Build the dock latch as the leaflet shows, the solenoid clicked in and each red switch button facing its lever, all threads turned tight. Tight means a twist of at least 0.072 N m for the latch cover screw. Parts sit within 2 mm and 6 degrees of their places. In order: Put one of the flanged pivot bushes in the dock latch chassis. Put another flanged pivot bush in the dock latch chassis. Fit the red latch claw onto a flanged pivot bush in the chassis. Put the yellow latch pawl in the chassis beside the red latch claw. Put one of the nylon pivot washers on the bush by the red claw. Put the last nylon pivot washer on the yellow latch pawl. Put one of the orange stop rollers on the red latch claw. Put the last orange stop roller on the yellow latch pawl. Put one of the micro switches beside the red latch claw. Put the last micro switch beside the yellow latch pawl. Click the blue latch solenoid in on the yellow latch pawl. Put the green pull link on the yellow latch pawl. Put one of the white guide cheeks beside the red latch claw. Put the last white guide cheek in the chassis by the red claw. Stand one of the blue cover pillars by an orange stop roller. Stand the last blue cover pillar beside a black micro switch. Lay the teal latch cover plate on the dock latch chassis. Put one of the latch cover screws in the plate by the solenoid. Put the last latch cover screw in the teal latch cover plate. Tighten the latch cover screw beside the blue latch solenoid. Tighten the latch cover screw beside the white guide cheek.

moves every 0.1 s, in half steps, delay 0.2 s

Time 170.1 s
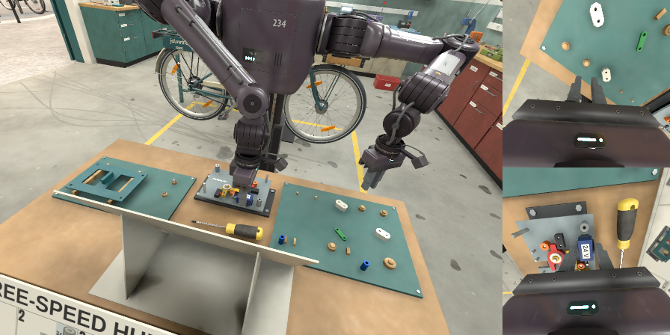C538 R506628377500600500475500403036e455510405 L597617385500600500406500465018e646532437

R497476503 L478500477500498500500
R488462505500504500500 L463502458500496500500
R474454511500512500500 L451502441500496500500
R445464523500522500500 L443500431500496500500
R420482537500534500500 L440500428500496500500
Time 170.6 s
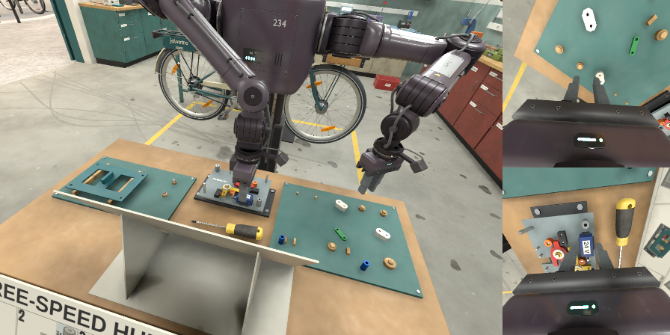C538 R505623377500600500474500404036e453507406 L593618380500600500407500463026e644530428

R406494543500540500500 L440504430498496499500
R405498545500540500500e421492535 L444508435498494499500e446486421
R408496543500540500500e425492540 L462524453e455492441
R408496543502542501500e415508548 L478536470
R409498546502542501500e399536558 L490540491
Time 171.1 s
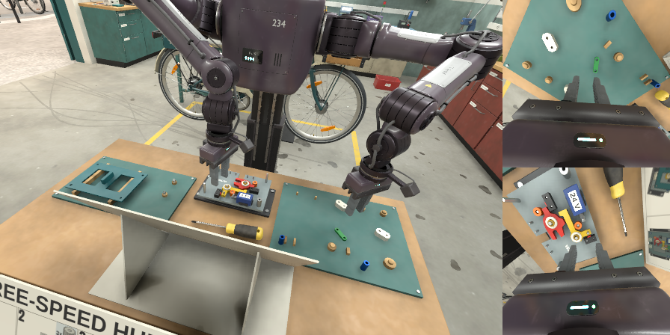C538 R484618386500600500445500416036e432502414 L578619360500600501409501459026e631526403

R405498545500540500500e397544572 L498532499
R403498544500540500500e410546579 L499520502
R406498543499540502500e420550585 L499510504
R406500543499540502500e430542594 L499504504
R406500543502540501500
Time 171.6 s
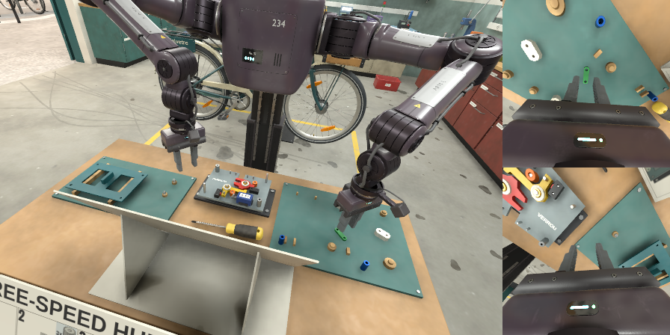C538 R459617397501600500417500444036e405510433 L575628355500600500409500459026e626528398

R406498543502542501500
R408498542500542500500
R413498539499538502500
R418498538499534502500
R433498530500530500500
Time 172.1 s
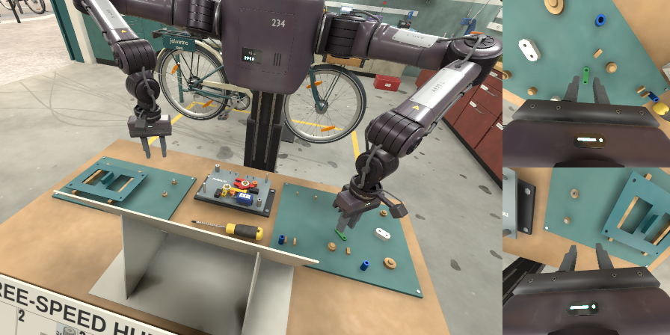C538 R433617409501600500402501481036e390519461 L575629356500600500409500459026e626528398

R449500524502524501500
R464498516501516502500 L502500501
R476498512499510502500
R489498507
hold
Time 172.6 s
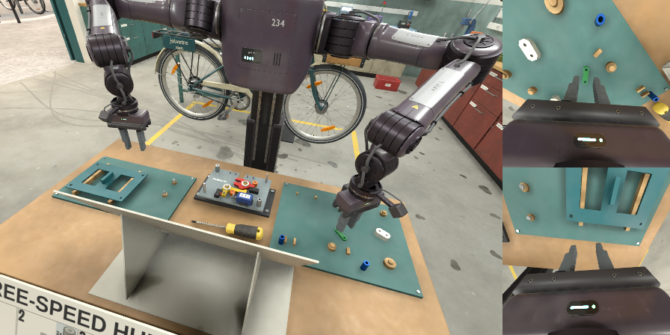C538 R415617416500600501400500506036e388525480 L575629356500600500409500459026e626528397

hold
hold
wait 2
R502498501 L502498501
hold
hold
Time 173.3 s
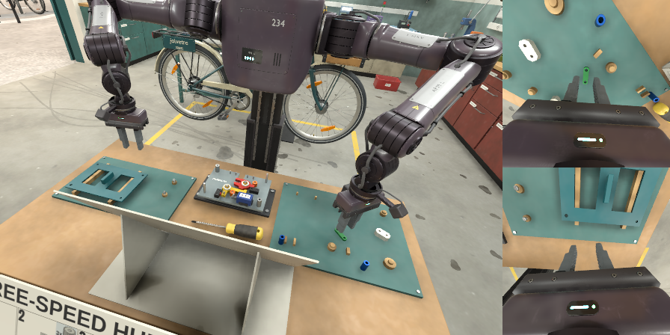C538 R414617417500600500400500508036e388526481 L575629356500600500409500459026e626528397

L501500502
hold
L501502502
L501512502500498500500
L501522504499498502500
L501530504
L501530502
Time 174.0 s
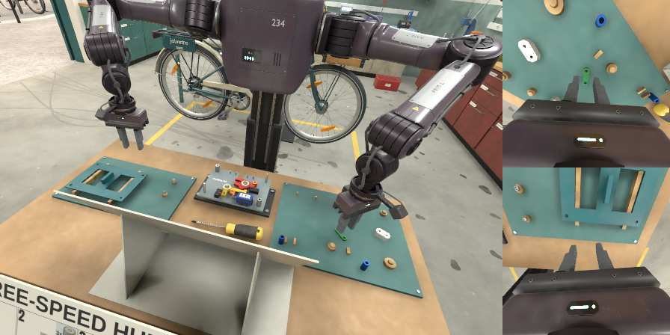C538 R414617417500600500400500508036e388526481 L575630355500600500409500458026e626528397

L501524502
L501514502
L499506502
hold
hold
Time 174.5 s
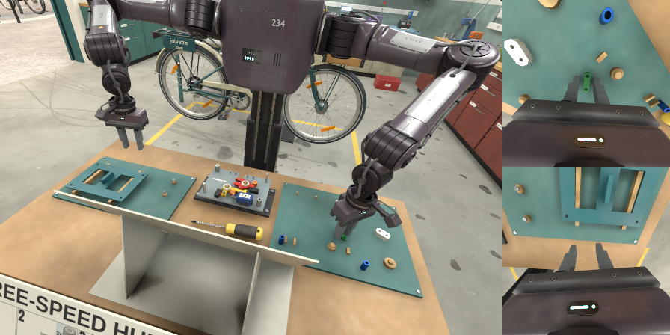C538 R414617416500600500400500508036e388526481 L575637356500600500409500458026e625531396

L502498501500500500482
hold
hold
hold
hold
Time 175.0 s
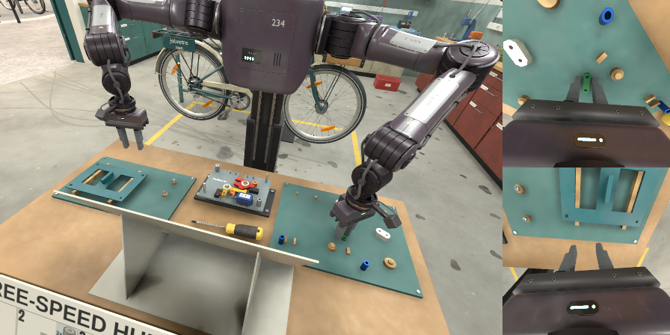C538 R414617417500600500400500508036e388526481 L575638356500600500409500458013e625531396

hold
L499498502500500500497
hold
hold
L501500502
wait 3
L501488502
L501474502
L500454500
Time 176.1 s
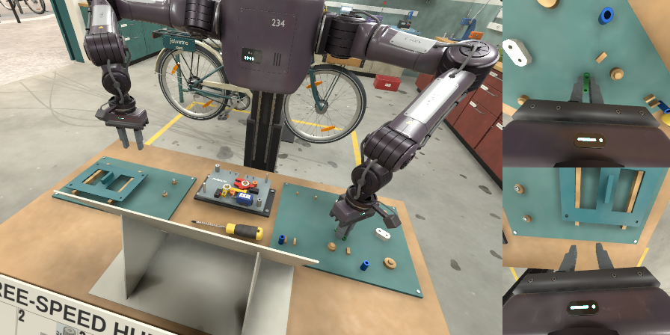C538 R414617417500600500400500508036e388526481 L575638356500600500409500458011e625531396

L499438502
L490428505500496500500
L474430511500492500500e495478496
L442452518500482500500e476480476
L414480529501472498500e455490455
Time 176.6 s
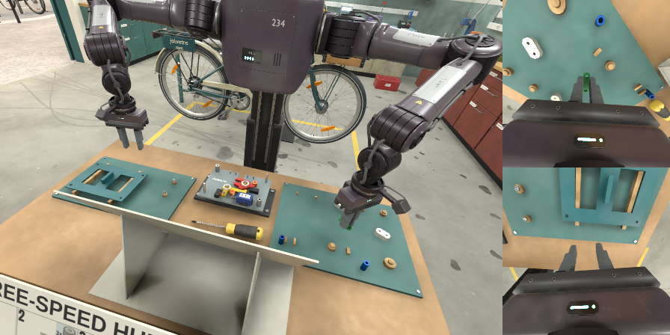C538 R414617417500600500400500508036e388526481 L574624356499600500410499457011e628527399

R500500500 L401496531501470498500e439498444
Re500498494 L399500532500470500500e435502445
R501500502 L398500534499468502500e428492449
L400498533499468502500e416488452
L400496533500468500500e411494455
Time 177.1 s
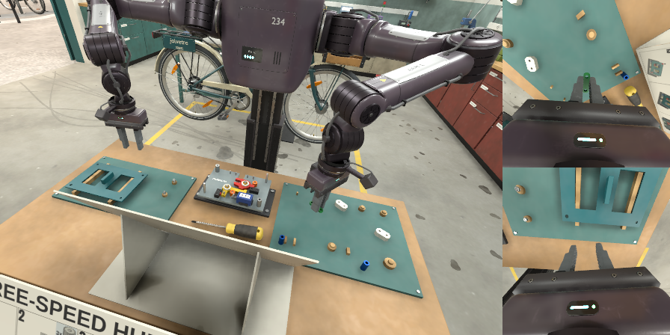C538 R414617416500600500400500508036e388525481 L551618363500600500423500437011e616525388

L402500535502468501500e405494461
L400500533501468502500e403488469
L401498531499468502500e399486476
L401498531500468500500e399488482
L405498530500468500500e398502491
